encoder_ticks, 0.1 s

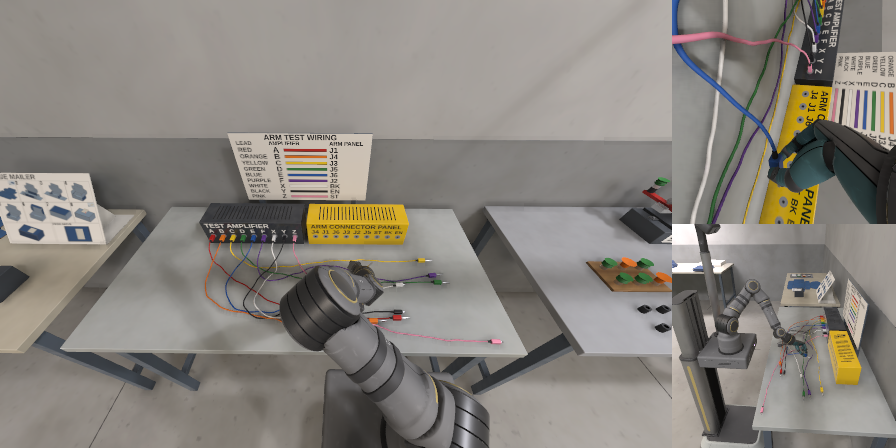R joints -65 51 -48 130 -2 -35 -14, 501 74 67, 49 -50 -71, 70 71 0, 3, tips 13 29 104, 13 51 105, 6 38 52. Torso joints 584. Base. Camera 21 162 760, 71 2 -70, 3 -100 0
1303,2623,1499,3522,2029,1649,1894,3,13,29,104,13,51,105,6,38,52,584,0,0,2048

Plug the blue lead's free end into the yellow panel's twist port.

1399,2605,1538,3461,1831,1578,1902,0,14,38,101,14,42,102,6,38,52,584,0,0,2048
